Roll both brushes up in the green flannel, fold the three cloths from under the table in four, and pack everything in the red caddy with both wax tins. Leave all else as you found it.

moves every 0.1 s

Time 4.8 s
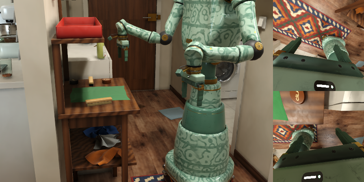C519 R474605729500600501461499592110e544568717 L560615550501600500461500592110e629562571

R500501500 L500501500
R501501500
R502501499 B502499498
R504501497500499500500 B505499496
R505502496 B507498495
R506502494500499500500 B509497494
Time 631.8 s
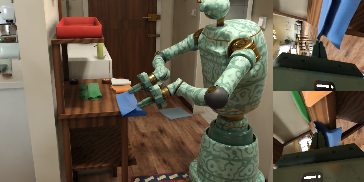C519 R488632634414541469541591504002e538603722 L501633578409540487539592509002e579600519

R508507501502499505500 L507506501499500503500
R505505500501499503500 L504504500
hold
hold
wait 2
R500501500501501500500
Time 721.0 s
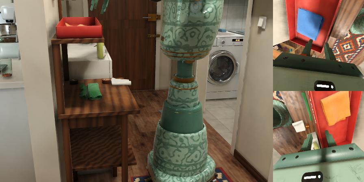C519 R443523681472596495406471482043e475496749 L451523600469595494593531518040e519498559

R528506518501500495500e505498519 L518502498
R525507517501500495500 L519502498501500498500
R522509516501500495500 L519503497501500497503
R518512514 L518503497
R515516512 L518503498500500498500
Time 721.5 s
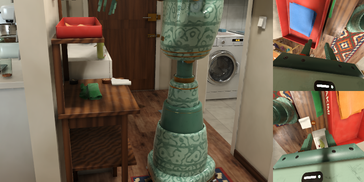C519 R455527689478598496404478482043e478496759 L460523599472596495594528518043e524497554

R513524511 L519503499500500497500
R511531510 L518504498500500497500
R509539509500500501500 L516505499501500497500
R508545509500500501503e510534510 L515505499501500497500
R508549508e513539510 L514504500500500497500
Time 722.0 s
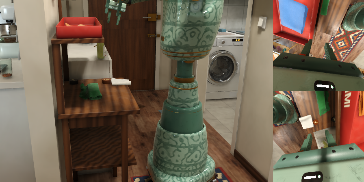C519 R461546695478597496404477481046e482508765 L470525598477597496595523519043e529496550

R509551508499500501500 L512504500500500497503
R509551508 L510505501
R510551508499500502500 L509507501
R512548508499499505500 L509508502
R514545509498498509500 L508509501500500499503
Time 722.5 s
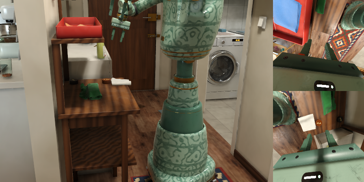C519 R466572699473596495406472481046e492527771 L475528598479598496596521519049e531496548

R515542510496497512500 L508511502
R515541510495496514503 L508513502500500500500
R515541510496496514500 L508515502
R515541509496496515500 L507516501500500500503
R516540508496496515500 L506518501
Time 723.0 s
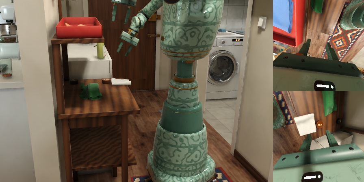C519 R474594704451586486417449477049e510538781 L478535599479598496596521519052e533500547

R516539508496496514500 L505518501
R516538507495497514500 L505519501e504514499
R516536506495497515500 L505520501500500500503
R518534505494497517500 L505521501
R518533505494497517503 L504521501
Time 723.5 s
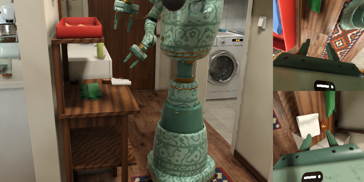C519 R483612707432569475435427477049e524545786 L481545600480598496596521519055e536506546

R519532505494498517500 L504521501
R517530504494498516500e519516492 L503521500
R515527503494498515500 L502520500
R512525502494498515500 L502520500500500500504
R509523502494498514500 L502520500
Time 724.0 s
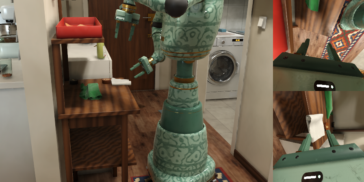C519 R491627709417544466459410483052e535553781 L482555600480598496596521518059e538513546

R507521501495499513500 L502519500
R505519500495500512500 L501518500
R504517499496500511500 L501517500
R502516500496500510500 L501515500
R501513500496500508500 L500513500
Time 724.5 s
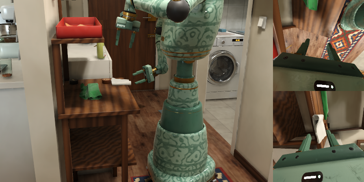C519 R493636709411524462478403491052e541562770 L483563600480598496596521519059e540517547

R501508500498500505500 L500509501
R501504500
hold
hold
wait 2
R499501500
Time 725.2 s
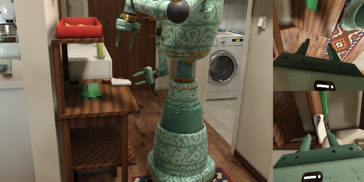C519 R494637709410521462481402491052e543564766 L483565600480598496596521519059e540519547

hold
hold
hold
R499501500500500500496
R497502499
R495502498500501500500
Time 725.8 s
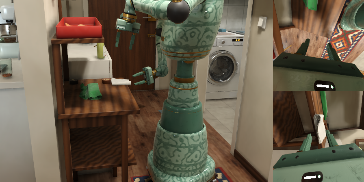C519 R492637709410521462481402491048e542564766 L483565600480598496596521519059e540518547

R494502498499501501500
R495501498
R495501498500500500497
R495502498500500500500
R494502498
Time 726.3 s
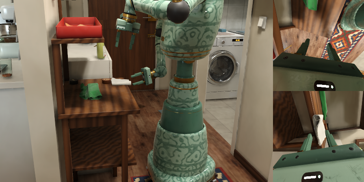C519 R490637708409520463482402492045e541565765 L483565600480598496596521519059e540518547

R494502498500501501500
R494502498
R495502498500501500496
R495502498
R495502499499500500500
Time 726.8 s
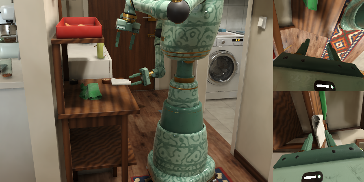C519 R487637707409519464482402493041e540566763 L483565600480598496596521519059e540518547

R494502499
R494502498500500501500
R495501498500501501497
R495501498
R495502498
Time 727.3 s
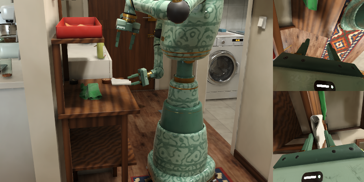C519 R484638706408518464483402494038e539566761 L483565600480598496596521519059e540518547

R494502498
R494502498
R494502498500501501500
hold
R499501500
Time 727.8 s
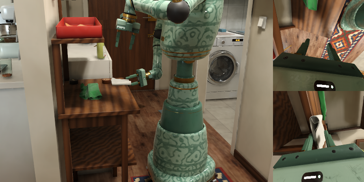C519 R481638705408517465484401494038e538567759 L483565600480598496596521519059e540518547

hold
hold
R500502500500500500481
R500502500500499499462
hold
hold
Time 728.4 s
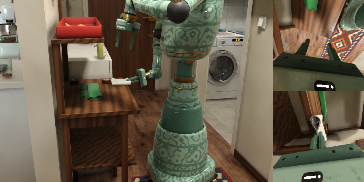C519 R481638705408518464483402494004e538567759 L483565600480598496596521519059e540518547

hold
hold
hold
R500493500500500498500
R500484501501500496500e493488523
R500479501502500495500
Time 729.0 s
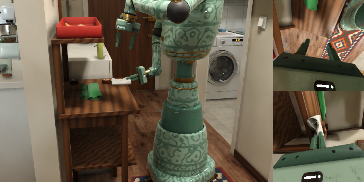C519 R481634705409522465479402492004e537564764 L483565600480598496596521519059e540518547

R500478500502500495500
R500478500502500494500
R499478500503500493500
R498479501502500491500
R498480501501500489500
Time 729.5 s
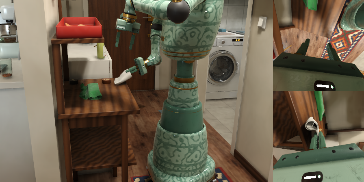C519 R481623705412534466468406489004e534556776 L483565600480598496596521519059e540518547

R498481500501500487500
R498481500502500486500
R496482500502500485500
R496482500502500485500
R495482500502500485500e481481511
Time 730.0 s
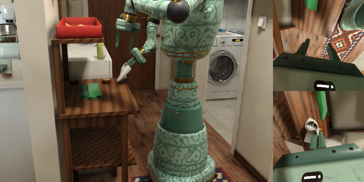C519 R479612705425558469443419486004e529547785 L483565600480598496596521519059e540518547

R495482501502500484500
R494481501502500483500
R493479500502501483500
R493476500502501483500
R492474501502500484500
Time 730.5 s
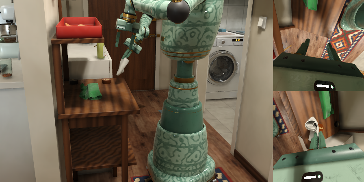C519 R475600706445578472422439485004e518537788 L483565600480598496596521519059e540519547

R490471502502499487500
R487468502503500488500
R485465501503500489500
R483464501502500489500
R482462502502500489500
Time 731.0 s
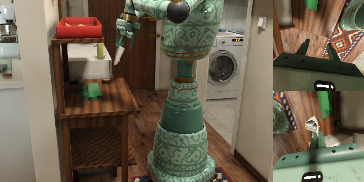C519 R467581706462589475411457483004e509526789 L483565600480598496596521519059e540519547

R483461502503500488500
R485461502503500488500
R487461501502500490500
R491460501501500494500
R494459501
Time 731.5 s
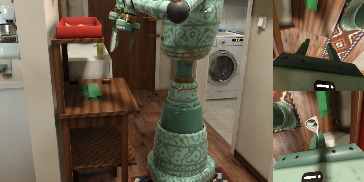C519 R460559707476594477406471482004e499515786 L482565600480598496596521519059e540519547

R495459502500500500500
R495459502500499501500
R495459501500500501500
R495459501500500501500
R495460501
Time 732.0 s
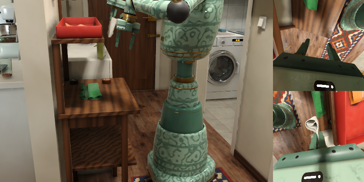C519 R458539707474594477406470482004e496505786 L482565600480598496596521519059e540519547

R494460501500500501500
R492459500500500503500
R490457499499500505500
R488456499499500507500
R486458499499500507500
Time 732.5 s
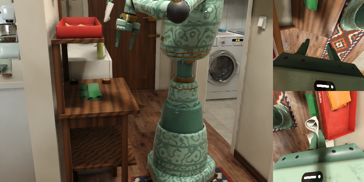C519 R453514707467591476409462482004e493494784 L483565600480598496596521519059e540519547

R484469498499500507500
R481481497498500507500
R476492496498500508500
R472498495498500508500
R468501494499500507500
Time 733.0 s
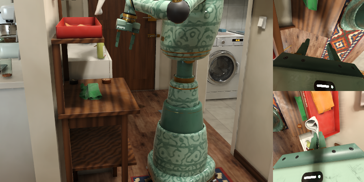C519 R441507706456586473415451483004e490492780 L483565600480598496596521519059e540519547

R465501492499500507500
R462501492498501507500
R462501492498501507500
R465501493498500507500
R468501493499500507500
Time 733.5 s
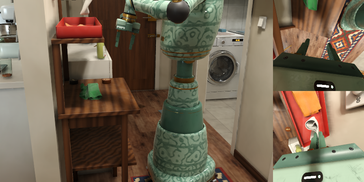C519 R422507702447580472420441485004e484497772 L482565600480598496596521519059e540518547

R470502494499500505500
R473504494499500503500
R475508495
R477510495
R479512496
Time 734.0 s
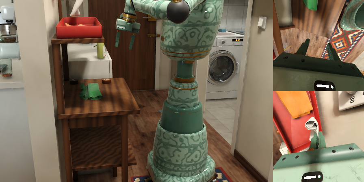C519 R408510699444578471422439485004e481500765 L482565600480598496596521519059e540518547

R481513496
R482513496
R485511497
R491507498
hold
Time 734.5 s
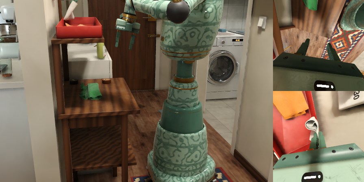C519 R400515698444578471423439485004e479502759 L482565600480598496596521519059e540519547

L501501500
hold
hold
hold
hold
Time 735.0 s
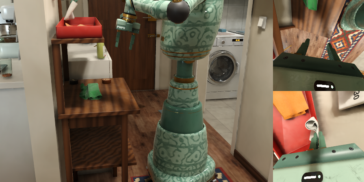C519 R401515698444578471423439485004e479502759 L483565600480598496596521519059e540519547

hold
hold
R500501500
R498502500
R496504499500500499500
R494505499500500498500
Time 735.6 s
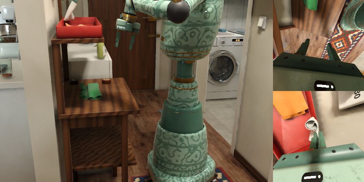C519 R399516697445578471422439485004e478503758 L483565600480598496596521519059e540519547

R494505499501500498500
R494506500501500498500
R495506500501500498500
R495506500501501498500
R496506500500501497500
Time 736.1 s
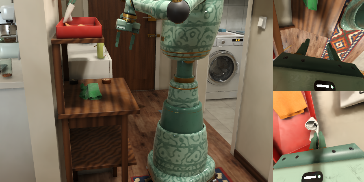C519 R396518697448581473419443484004e477502754 L483565600480598496596521519059e540519547

R497507499500500497500
R497507499501500497500
R498507500501500497500
R499507500501500497500
R500507501501500497500
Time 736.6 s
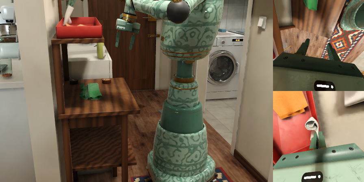C519 R395522697453584474416448484004e476501751 L483565600480598496596521519059e540519547

R501507501
R504507501500500499500
R507508501500500499500
R509508502
R510507502500500499500
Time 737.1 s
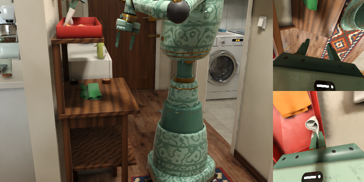C519 R398525698455585474415450484004e476503752 L483565600480598496596521519059e540519547

R510507502
R510507502500500498500
R510507502
R510506502
R509506502
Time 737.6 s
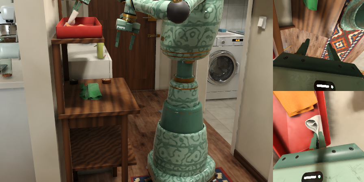C519 R402528699456586474414452484004e478505756 L483565600480598496596521519059e540519547

R509506502500500499500
R509506502
R509506502501500498500
R508507501
R507508501
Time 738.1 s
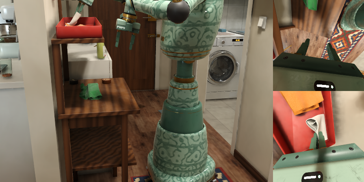C519 R406531699458587475413454483004e479507759 L483565600480598496596521519059e540519547

R507508502500500499500
R507508502500500498500
R506508502
R505508501500499499500
R504508500500500499500
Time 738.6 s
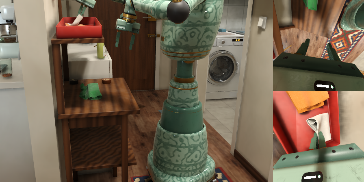C519 R409535700460588474412455483004e481509762 L483565600480598496596521519059e540519547

R504508501500500499500
R504508501500500499500
R504508501
R503507501500500499500
R503507501
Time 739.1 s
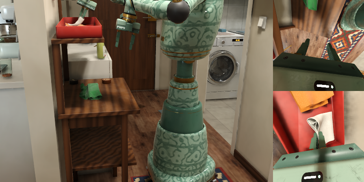C519 R411539700461589475411457483004e481510763 L483565600480598496596521519059e540519547

R503507500
R503507500
R502506500501500499500
R501506500
R501504500
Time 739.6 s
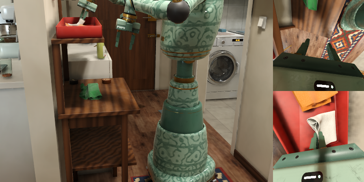C519 R412541700462589475411458483004e482512763 L483565600480598496596521519059e540519547

hold
hold
hold
R501501500500500500515
R504501501
R506501502499500500518
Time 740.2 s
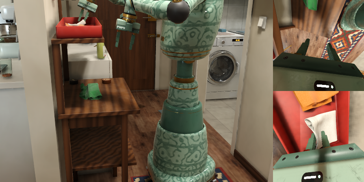C519 R412542701462589475411458483020e482512764 L483565600480598496596521519059e540519547

R507501502
R506501501500500499507
R506501501
R506501501
R507501502500500499506
